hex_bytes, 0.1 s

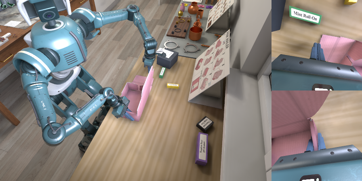R -63 841 562, 58 79 -18, -32 2 -95, 10. L 52 810 907, 0 100 0, -32 0 -95, 0. Base. Camera 862, -4 74 67, 100 5 0

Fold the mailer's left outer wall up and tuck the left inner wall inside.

800800800800800800EEA80E7E5852800800800F47800800800
